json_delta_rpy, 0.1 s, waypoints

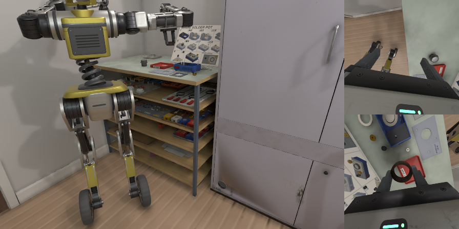R 284 -519 1020, -16 -5 -99, -37 93 1, 52. L 441 -127 1067, 0 0 -100, 19 -98 0, 110. Base. Camera -1120 -3 1156, 86 -31 -41, -35 -93 -3

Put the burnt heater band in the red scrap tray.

{"right": {"position": {"x": 46.8, "y": 21.3, "z": -1.4}, "rotation": {"roll": -0.4, "pitch": 0.0, "yaw": -17.3}, "grip": 0.38}, "left": {"position": {"x": 1.2, "y": 0.4, "z": 0.0}, "rotation": {"roll": -0.2, "pitch": -0.3, "yaw": -0.1}}, "base": {"forward": -0.2, "left": 0.0, "turn_left": 0.0}}
